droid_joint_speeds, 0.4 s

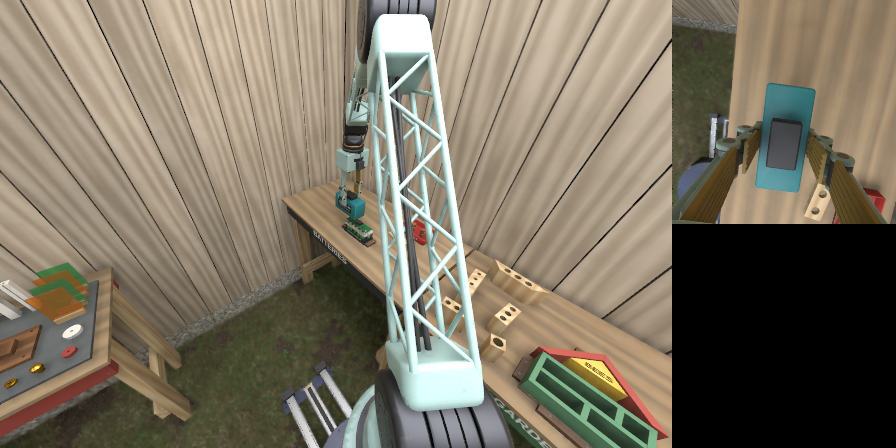R joints 33 41 88 1 49 -33, 753 -470 182, 2 0 -100, 0 -100 0, 65. Torso joints 156. Base. Camera 49 157 740, 63 -49 -60, -61 -79 0

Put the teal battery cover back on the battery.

[0.10, -0.14, 0.35, 0.00, -0.21, -0.10, 0.69, 0.000, 0.000, 0.000, 0.000]
